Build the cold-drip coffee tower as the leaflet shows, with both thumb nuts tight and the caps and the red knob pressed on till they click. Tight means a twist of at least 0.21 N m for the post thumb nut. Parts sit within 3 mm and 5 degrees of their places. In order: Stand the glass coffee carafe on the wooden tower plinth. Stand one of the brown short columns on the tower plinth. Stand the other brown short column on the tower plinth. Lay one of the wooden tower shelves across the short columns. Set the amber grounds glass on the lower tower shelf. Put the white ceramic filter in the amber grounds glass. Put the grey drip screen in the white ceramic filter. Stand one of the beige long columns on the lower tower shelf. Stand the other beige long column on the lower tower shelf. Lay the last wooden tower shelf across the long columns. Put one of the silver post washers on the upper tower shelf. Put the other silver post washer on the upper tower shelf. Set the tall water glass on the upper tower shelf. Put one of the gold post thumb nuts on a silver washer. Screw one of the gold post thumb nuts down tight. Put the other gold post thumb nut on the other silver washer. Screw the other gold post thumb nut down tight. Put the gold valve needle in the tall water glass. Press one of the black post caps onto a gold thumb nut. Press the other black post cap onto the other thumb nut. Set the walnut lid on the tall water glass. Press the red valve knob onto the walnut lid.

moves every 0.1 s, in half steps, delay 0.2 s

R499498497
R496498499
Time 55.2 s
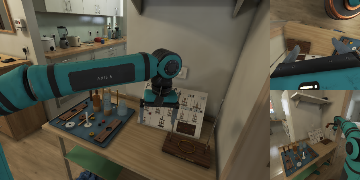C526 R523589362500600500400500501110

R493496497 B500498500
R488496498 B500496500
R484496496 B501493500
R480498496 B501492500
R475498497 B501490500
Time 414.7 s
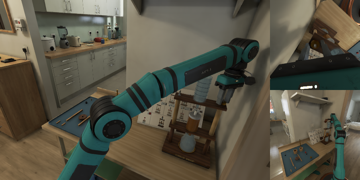C526 R601580390500600500406500467038

hold
hold
hold
R499498497500510500500
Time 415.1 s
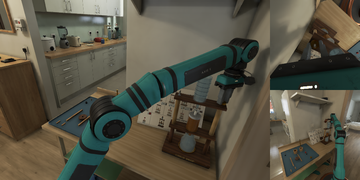C526 R600580390500600500406500467027

R499498497500548500500
R499498497500590500500
R499498497500618500500
R497498497500616500500
R497496497500580500500
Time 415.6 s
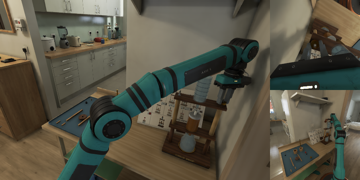C526 R600580390500600500400500500027

hold
hold
hold
R497496497500500500511
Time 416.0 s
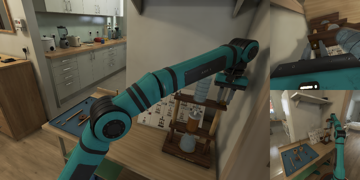C526 R600580390500600500410500543027

hold
hold
R498498499
hold
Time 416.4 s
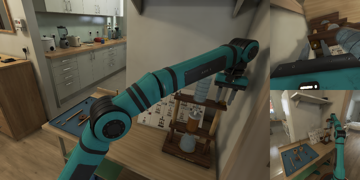C526 R600580390500600500410500543038

R498498499500472500500
R497496497500430500500
R497496497500394500500
R497496497500378500500
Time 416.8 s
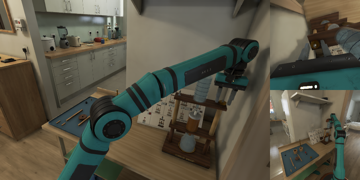C526 R600580390500600500407500536038

R498498499500400500500
R498498499500440500500
hold
hold
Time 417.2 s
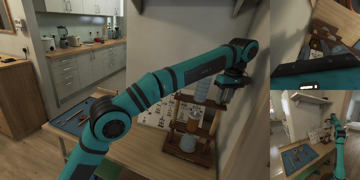C526 R600580390500600500404500471038

hold
R497496497500502500481
hold
hold
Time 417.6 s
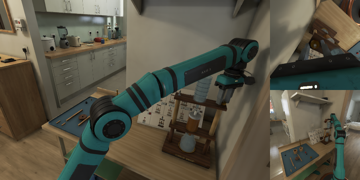C526 R600580390500600500406500467028

hold
R499496497500510500500
R499496497500548500500
R499496497500588500500
R499496497500618500500
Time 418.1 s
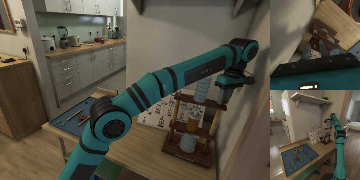C526 R600580390500600500403500475027

R497496497500616500500
R497496497500580500500
R497496497500538500500
hold
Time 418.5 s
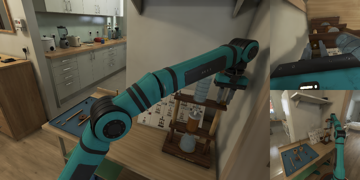C526 R600581390500600500408500540027

hold
R497496497500500500511
hold
hold
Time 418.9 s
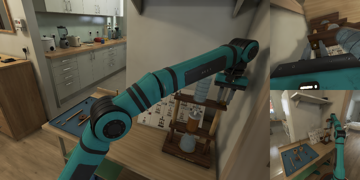C526 R600580390500600500410500543038

R498498499500472500500
R498498499500430500500
R498498499500394500500
R497496497500376500500
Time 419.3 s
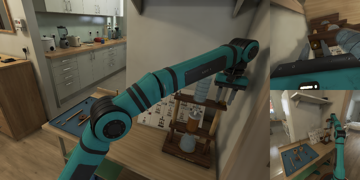C526 R600580390500600500404500529038

R497496497500400500500
R497496497502442501500
R498498499502480501500
hold
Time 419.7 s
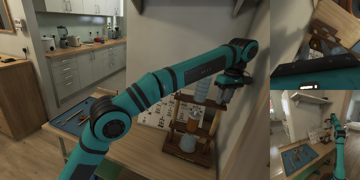C526 R600580390500600500405500468038

R498498499500500500500
R497496497500500500481
hold
hold
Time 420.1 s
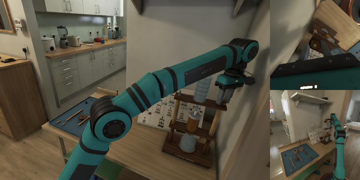C526 R600580390500600500406500467037

hold
R499496497500510500500
R499496497500548500500
R499496497500590500500
R499496497500618500500
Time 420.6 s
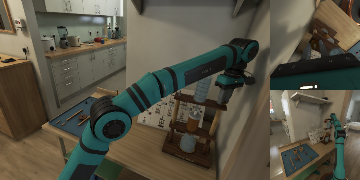C526 R600580390500600500405500470027

R497496497500618500500
R497496497500580500500
hold
hold
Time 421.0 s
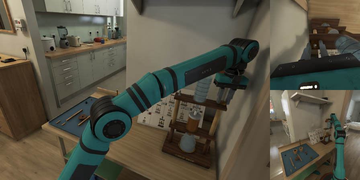C526 R600581390500600500406500535027

R497496497500502500500
R497496497500500500490
R497496497500500500511
hold
hold
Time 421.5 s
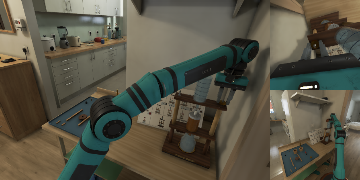C526 R600581390500600500410500543027

R498498499
R498498499500490500500
R498498499500452500500
R497496497500412500500
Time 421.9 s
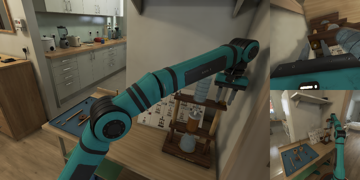C526 R600580390500600500410500543038

R497496497500382500500
R499496497500384500500
R498498499500420500500
R498498499500462500500
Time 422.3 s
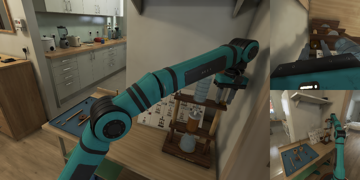C526 R600580390500600500400500492038

R496498499500490500500
R497496497
hold
R499496497500500500481
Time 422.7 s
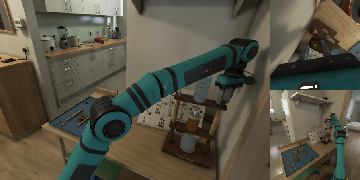C526 R600580390500600500406500467038

hold
hold
hold
R498498499500510500500
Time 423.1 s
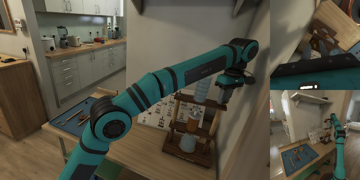C526 R600580390500600500406500466027

R498498499500548500500
R498498499500590500500
R498498499500620500500
R498498499500618500500
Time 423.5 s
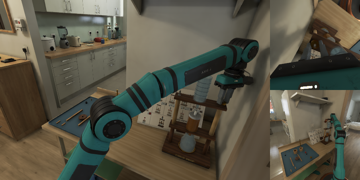C526 R600580390500600500401500490027

R498498499501582498500
hold
hold
R498498499501502498490
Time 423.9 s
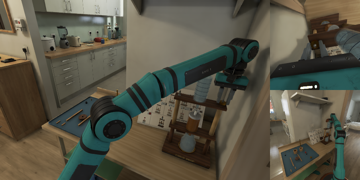C526 R600580390500600500410500543027

hold
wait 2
R498498499501500498511
hold
hold
